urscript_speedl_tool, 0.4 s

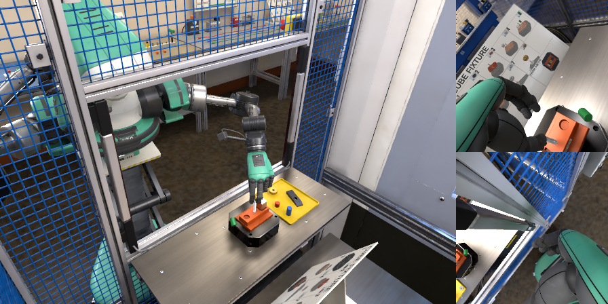R -346 443 757, 76 58 30, -29 72 -63, 96, tips 15 -12 123, 21 106 124, 4 106 125, -13 107 122, -28 104 102. L 90 661 737, 1 100 -6, -14 6 99, 30, tips 15 -22 124, 24 -69 126, 6 -67 125, -10 -42 58, -22 -41 53. Base. Camera 821, 1 56 83, 100 -2 0

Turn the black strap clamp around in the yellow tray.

speedl(in_tool([0.000, 0.000, 0.000, 0.00, 0.00, 0.00]), a=5) # right
rq_move(0) # right
set_thumb([0.000, 0.000, 0.000]) # right
set_index([0.000, 0.000, 0.000]) # right
set_middle([0.000, 0.000, 0.000]) # right
set_ring([0.000, 0.000, 0.000]) # right
set_little([0.000, 0.000, 0.000]) # right
speedl(in_tool([-0.089, 0.068, 0.042, 0.16, -0.27, 0.65]), a=5) # left
rq_move(164) # left
set_thumb([0.002, -0.007, 0.000]) # left
set_index([0.000, 0.000, 0.000]) # left
set_middle([0.000, 0.000, 0.000]) # left
set_ring([0.000, 0.003, 0.011]) # left
set_little([0.004, 0.006, 0.012]) # left
set_base([0.000, 0.000, 0.000])
